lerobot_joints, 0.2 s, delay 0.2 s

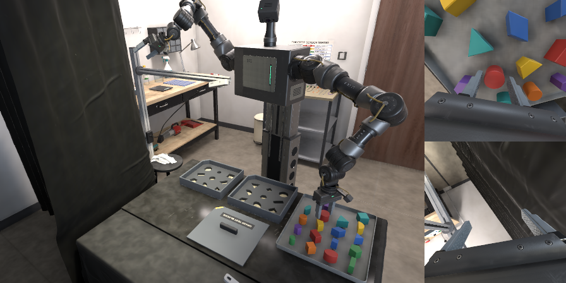R joints 161 32 -147 121 -81 -12 -130, 528 -471 657, 60 -62 -50, 80 44 41, 110. L joints 51 75 -104 103 -39 -20 0, 284 511 36, 0 0 -100, 94 -35 0, 54. Torso joints 859. Base. Camera 1201 874 815, -58 -69 -43, -75 66 -4
{"right_j1.pos": 160.8, "right_j2.pos": 31.8, "right_j3.pos": -146.7, "right_j4.pos": 121.2, "right_j5.pos": -80.9, "right_j6.pos": -12.0, "right_j7.pos": -130.4, "right_grip.pos": 100, "left_j1.pos": 50.9, "left_j2.pos": 74.7, "left_j3.pos": -104.5, "left_j4.pos": 103.0, "left_j5.pos": -39.3, "left_j6.pos": -19.6, "left_j7.pos": -0.4, "left_grip.pos": 49, "t1.pos": 858.7, "forward.pos": 0.0, "left.pos": 0.0, "turn_left.pos": 0.0}

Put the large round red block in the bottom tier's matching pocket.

{"right_j1.pos": 160.8, "right_j2.pos": 31.8, "right_j3.pos": -146.7, "right_j4.pos": 121.3, "right_j5.pos": -80.9, "right_j6.pos": -12.0, "right_j7.pos": -130.4, "right_grip.pos": 100, "left_j1.pos": 50.8, "left_j2.pos": 74.7, "left_j3.pos": -104.5, "left_j4.pos": 103.0, "left_j5.pos": -39.3, "left_j6.pos": -19.6, "left_j7.pos": -0.5, "left_grip.pos": 4, "t1.pos": 858.7, "forward.pos": 0.0, "left.pos": 0.0, "turn_left.pos": 0.0}
